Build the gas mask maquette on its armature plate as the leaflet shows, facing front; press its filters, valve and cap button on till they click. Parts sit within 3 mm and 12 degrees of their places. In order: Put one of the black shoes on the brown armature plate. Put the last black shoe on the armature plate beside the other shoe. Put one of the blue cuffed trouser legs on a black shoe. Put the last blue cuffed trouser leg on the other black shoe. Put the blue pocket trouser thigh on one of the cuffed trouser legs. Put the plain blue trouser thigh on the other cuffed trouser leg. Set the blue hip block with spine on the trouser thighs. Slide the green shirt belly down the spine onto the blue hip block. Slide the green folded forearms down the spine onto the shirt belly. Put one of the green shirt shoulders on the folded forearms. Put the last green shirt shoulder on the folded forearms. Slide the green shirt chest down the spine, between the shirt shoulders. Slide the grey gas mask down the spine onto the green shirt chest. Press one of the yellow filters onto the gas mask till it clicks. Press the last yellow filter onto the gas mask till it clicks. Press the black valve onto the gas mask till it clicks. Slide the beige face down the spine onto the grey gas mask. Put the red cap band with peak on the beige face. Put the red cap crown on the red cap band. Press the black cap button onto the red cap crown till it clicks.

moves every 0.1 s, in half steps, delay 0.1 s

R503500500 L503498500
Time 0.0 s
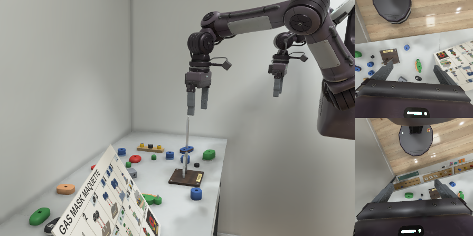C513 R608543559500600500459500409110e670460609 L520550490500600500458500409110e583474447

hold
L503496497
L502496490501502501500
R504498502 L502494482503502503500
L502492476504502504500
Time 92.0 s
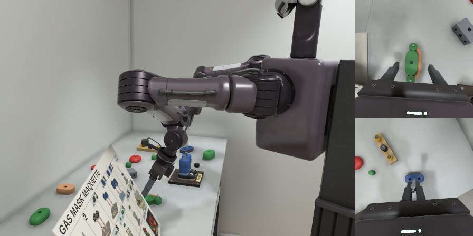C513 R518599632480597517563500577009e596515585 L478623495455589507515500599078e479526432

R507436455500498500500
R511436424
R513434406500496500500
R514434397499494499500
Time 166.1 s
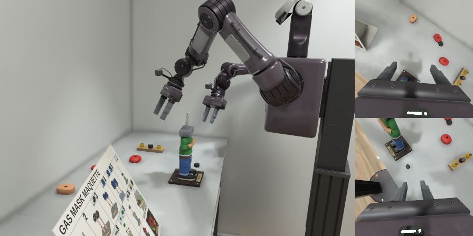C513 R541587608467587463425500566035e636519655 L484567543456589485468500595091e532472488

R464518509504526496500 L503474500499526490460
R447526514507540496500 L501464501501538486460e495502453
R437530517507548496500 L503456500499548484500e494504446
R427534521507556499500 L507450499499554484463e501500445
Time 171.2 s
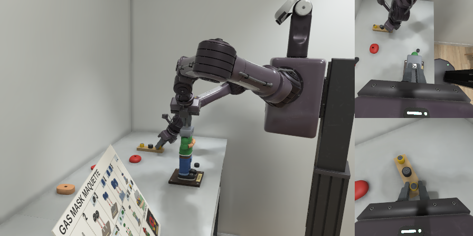C513 R479629630447577537557500582022e580541631 L514575547511582556598501479009e526506435

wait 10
R504498502
hold
hold
hold
R503470500
R507446496497502503500
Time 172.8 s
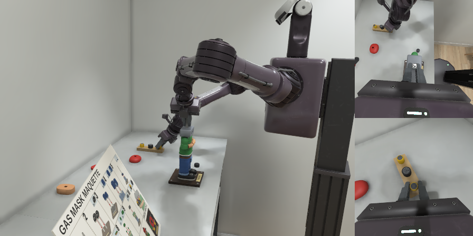C513 R480629630447576537557500582021e580541631 L514575547511582556598501479009e526506435

R519440482484512512500
R532450467471524524500e538492535
R540460460461532531500
R543470455456534532500
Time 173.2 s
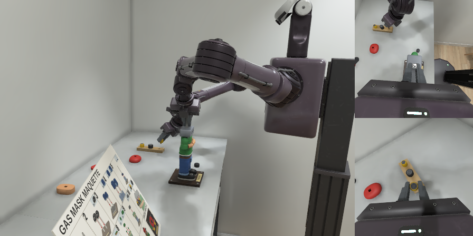C513 R483618626443575533564515575021e586537638 L514575547512582556598501479009e526506435

R546480452453536532500
R544482451452534531500
R544482451449532528500
R546482452448532526500
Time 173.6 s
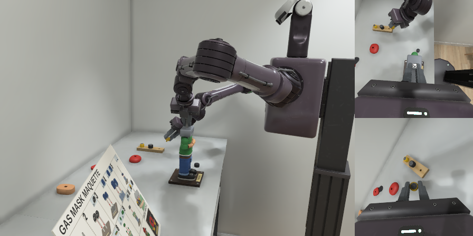C513 R492612615433570524572553545021e599542645 L514575547511582556598501479009e526506435

R547482451447532528500e553520516
R547480451445530526500
R547482451444528522500
R544482451443526520500
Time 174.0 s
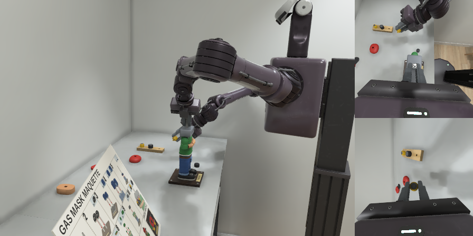C513 R502608605424564514565576500021e611547649 L514575547511582556598501479009e525506436

R544480451443526520500
R546480452443526518500
R547480451441524516500e540512502
R546480449439522516500
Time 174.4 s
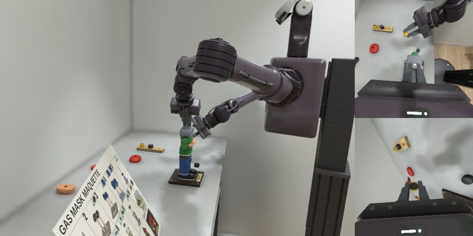C513 R512604594418556504549574454021e622551651 L514575547511582556598501479009e525506436

R547482451439520513500
R547482451437518512500
R547480451436518510500
R547480451437516509500
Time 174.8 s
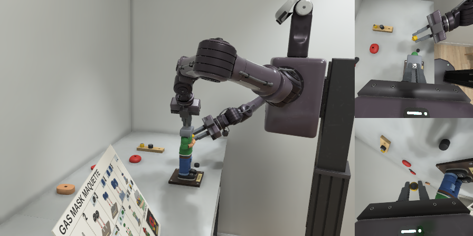C513 R522600583412547493532547418021e631554650 L514575547511582556598501479009e525506436

R547480451436514507500e523516492
R547480451436514505500
R543480452435512503500
R537480452433508502500
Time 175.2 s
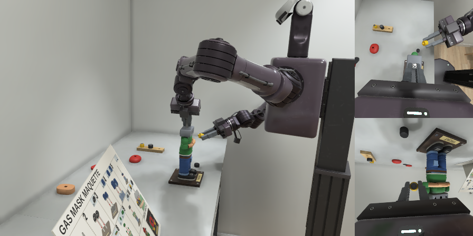C513 R532596572409537483520503402021e637559648 L514575547511582556598501479009e525506436

R530480453435506500500
R522480456435506498500
R513480458434504496500
R506480459434502496500e492516491
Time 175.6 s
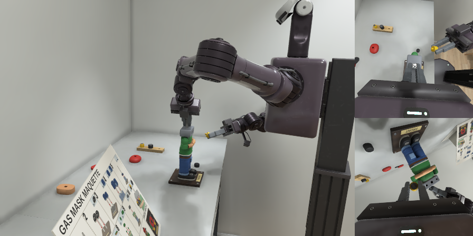C513 R538591562407526473513455412021e641563646 L514575547511582556598501479009e525506436

R499480463434500493500e483514491
R491478464435498492500
R486480467438498492500
R484482468440496491500
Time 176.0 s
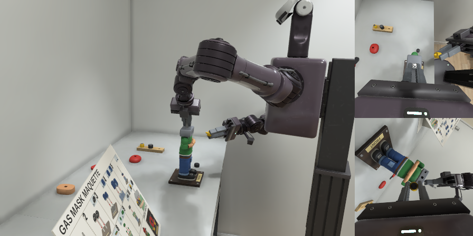C513 R537587553408514463509417445021e639567644 L514575547511582556598501479009e525506436

R485482473447494489500
R487486477455494490500
R487488480462496491500
R487490480469496493500
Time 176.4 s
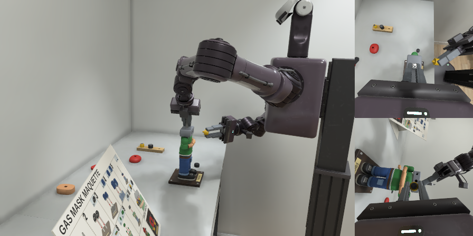C513 R533584547410505456503401483021e635571641 L514575547511582556598501479009e525506436

R482492481480496496500e472512490
R479496484490498498500e471510492
R488496490
hold
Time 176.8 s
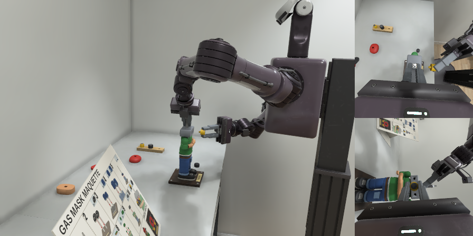C513 R529582543411500454500400500021e630574639 L514575547511582556598501479009e525506436

hold
hold
R492500486499500501500
R480500470
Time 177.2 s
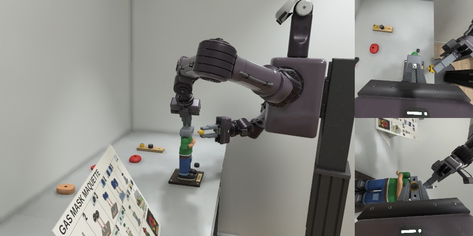C513 R528582542411500454500400500021e630574638 L514575547511582556598501479009e525506436

R474498466
R475498476500498500500
R481498491
R484498501
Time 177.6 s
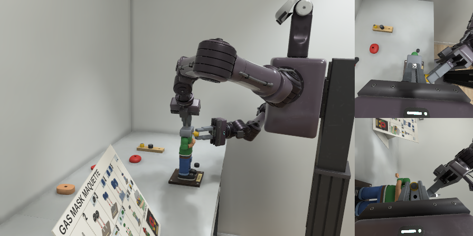C513 R522582536412500453500400500021e624579633 L514575547512582556598501479009e525506436

R493498504
hold
hold
hold
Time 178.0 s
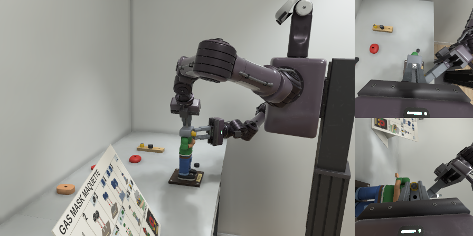C513 R520582536412500453500400500021e622579633 L514575547511582556598501479009e525506436

R494498503
R487498504
R486498505
R486498508
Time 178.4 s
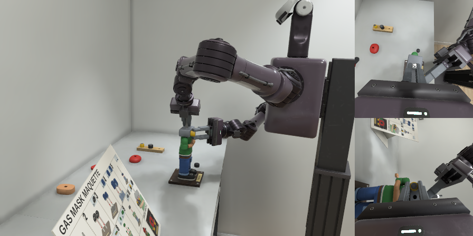C513 R519582536412500452500400501021e621579633 L514575547512582556598500479009e525506436

R483498508
Re484496501
R484500509
R487500509
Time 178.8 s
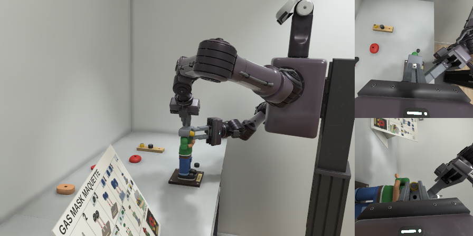C513 R519582536412500452500400501021e620579633 L513575547512582556598500480009e525506436

R495500507
R504500504501504501500
R507500505
R510500502
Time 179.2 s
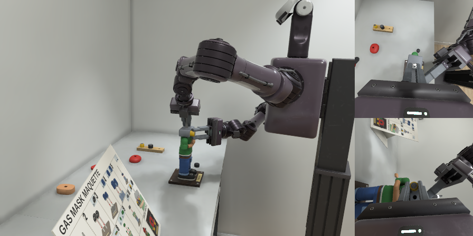C513 R519582536412499453501400500021e620579633 L514576547511582556598501479009e525506436

L507498502
R508498503
hold
hold
